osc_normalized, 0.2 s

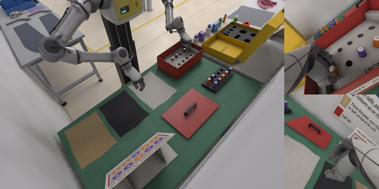R 491 -271 1003, 0 0 -100, 100 1 0, 30, tips 15 27 134, 26 73 135, 6 74 135, -11 43 71. L 369 341 890, 2 -1 -100, -100 -1 -2, 27, tips 15 -29 134, 26 -72 136, 7 -72 135, -11 -43 71. Base. Camera 1033 -598 1727, -52 33 -79, 65 76 -11

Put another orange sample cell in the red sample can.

[0.000, 0.000, 0.000, 0.000, 0.000, 0.000, 0.42, 0.000, 0.000, 0.000, 0.000, 0.000, 0.000, 0.000, 0.000, 0.000, 0.000, 0.000, 0.000, 0.000, -0.002, 0.052, 0.000, 0.000, 0.000, 0.47, 0.000, 0.000, 0.000, 0.000, 0.000, 0.000, 0.000, 0.000, 0.000, 0.000, 0.000, 0.000, 0.000, 0.000, 0.000]
